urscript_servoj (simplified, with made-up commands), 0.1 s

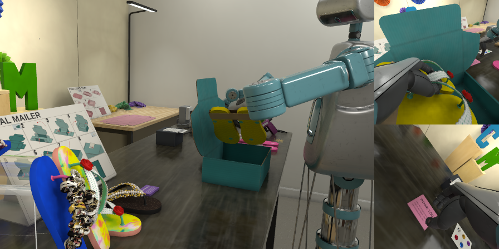R joints 55 41 -52 67 60 -56 -1, 595 -325 981, -7 -4 -100, 95 30 -7, 36, tips 15 21 124, 21 72 125, 4 72 125. L joints 70 44 -83 136 32 -69 106, 388 36 1112, 1 -52 -85, -100 1 -1, 0, tips 16 -49 121, 21 -57 123, 4 -40 122. Torso joints 440. Base. Camera 156 1267 1337, 33 -92 -19, -94 -35 4
right: servoj([0.9535, 0.7108, -0.9002, 1.1636, 1.0450, -0.9746, -0.0175])
right: rq_move(160)
right: set_thumb([0.015, 0.021, 0.124])
right: set_index([0.021, 0.072, 0.125])
right: set_middle([0.004, 0.072, 0.125])
left: servoj([1.2293, 0.7668, -1.4555, 2.3741, 0.5552, -1.2058, 1.8558])
left: rq_move(255)
left: set_thumb([0.016, -0.049, 0.121])
left: set_index([0.021, -0.057, 0.123])
left: set_middle([0.004, -0.040, 0.122])
set_torso([0.440])
set_base([0.000, 0.000, 0.0000])

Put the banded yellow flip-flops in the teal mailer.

right: servoj([0.9595, 0.6916, -0.9034, 1.1363, 1.0323, -0.9639, -0.0238])
right: rq_move(163)
right: set_thumb([0.015, 0.022, 0.124])
right: set_index([0.021, 0.072, 0.126])
left: servoj([1.2307, 0.7661, -1.4555, 2.3749, 0.5567, -1.2079, 1.8554])
left: set_thumb([0.016, -0.061, 0.115])
left: set_index([0.020, -0.047, 0.119])
left: set_middle([0.005, -0.038, 0.120])
